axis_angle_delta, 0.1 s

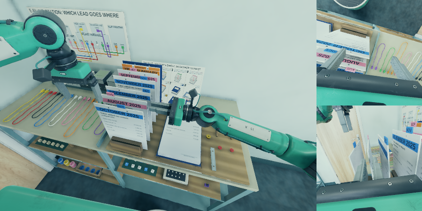R 504 93 300, 9 100 1, 100 -9 0, 15. L 435 324 379, 0 0 -100, 0 100 0, 110. Base. Camera 136 14 679, 70 11 -70, 16 -99 0

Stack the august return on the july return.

right position: 0.0 0.0 0.0; rotation: -0.93 0.23 -0.28 0.2
left position: 0.0 0.0 0.0
base: 0.0 0.0 0.0
